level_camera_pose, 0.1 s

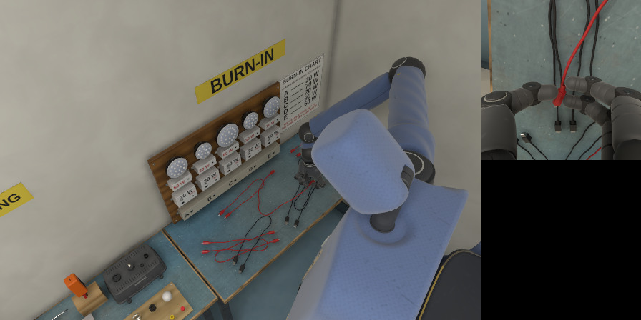R 236 1377 1083, 10 99 9, -83 3 55, 7, tips 0 -15 158, 15 15 159, -15 14 160. Base. Camera 1424, -6 73 68, 100 8 0
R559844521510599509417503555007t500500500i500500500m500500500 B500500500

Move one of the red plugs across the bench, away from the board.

R570846514510599508418504558000t500503499i500499500m500497499
